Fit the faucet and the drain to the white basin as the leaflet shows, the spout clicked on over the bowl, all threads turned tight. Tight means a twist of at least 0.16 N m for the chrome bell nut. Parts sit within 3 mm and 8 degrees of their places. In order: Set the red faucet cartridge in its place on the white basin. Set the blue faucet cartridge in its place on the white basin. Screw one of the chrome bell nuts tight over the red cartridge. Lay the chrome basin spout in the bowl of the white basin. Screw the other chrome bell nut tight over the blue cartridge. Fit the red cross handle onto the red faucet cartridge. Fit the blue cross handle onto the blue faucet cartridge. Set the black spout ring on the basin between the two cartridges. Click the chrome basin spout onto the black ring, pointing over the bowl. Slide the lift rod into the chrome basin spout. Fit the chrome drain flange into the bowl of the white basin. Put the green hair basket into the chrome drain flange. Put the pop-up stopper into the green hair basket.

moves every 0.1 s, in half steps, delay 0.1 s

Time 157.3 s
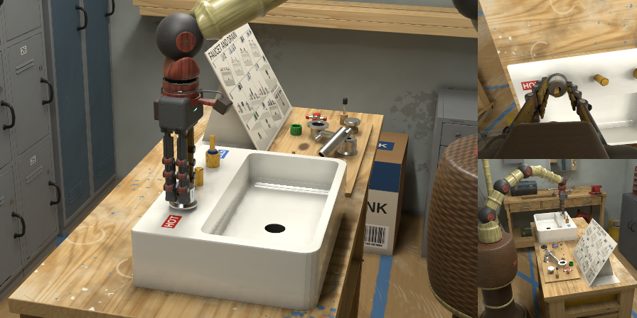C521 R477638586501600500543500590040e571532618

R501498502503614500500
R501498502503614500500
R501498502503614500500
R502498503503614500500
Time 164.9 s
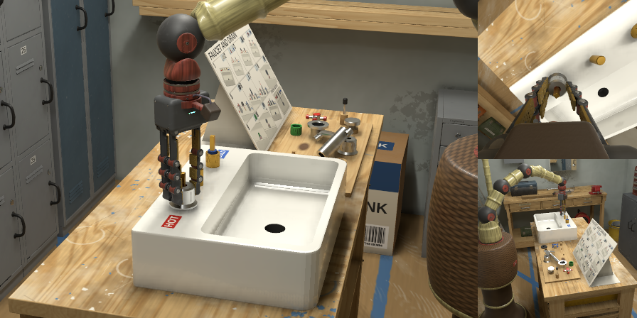C521 R478638585501600499579500561040e571532618

R500496503503612500500
R501496502502610499500
R502496503502610499500
R502496503502612499500
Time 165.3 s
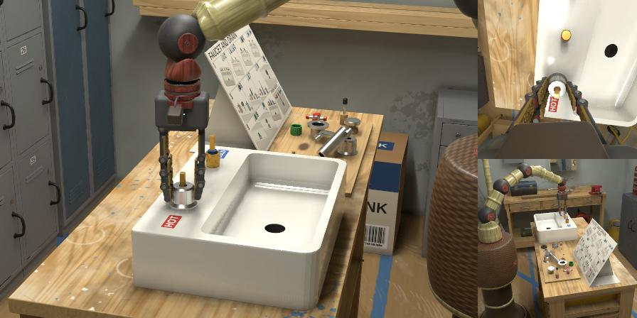C521 R477639585500600499599500484040e572532618

R502496503502608499500
R502496503500584497500
R502496503500556497500
R502496503500530497500
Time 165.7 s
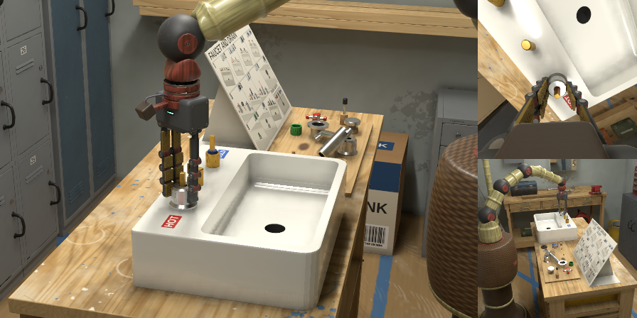C521 R477639585500600500566500425040e572532618

hold
hold
hold
R505496504500498500511
hold
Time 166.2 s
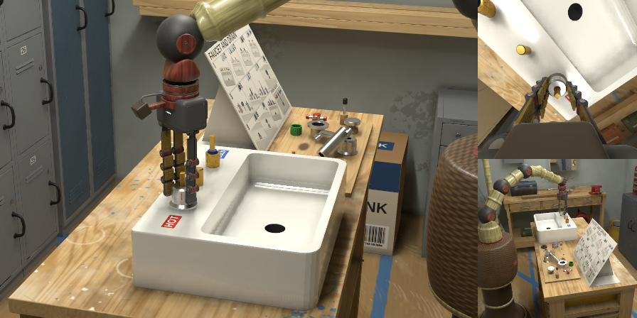C521 R477639585501600500559500420040e571532618

hold
hold
hold
hold
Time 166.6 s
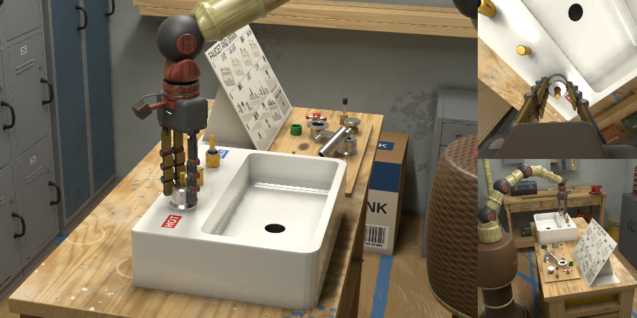C521 R477639586501600500560500420045e571532618

R502496499
hold
R503496500500490500500
R504496502500474500500
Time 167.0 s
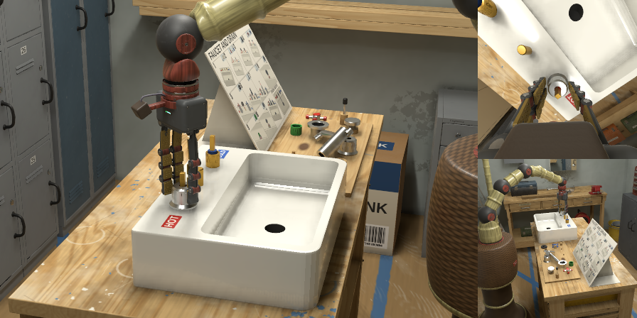C521 R477639586501600500561500420051e571532618

R504496502498446501500
R504496499498416501500
R504496499500396500500
R503496500500388500500
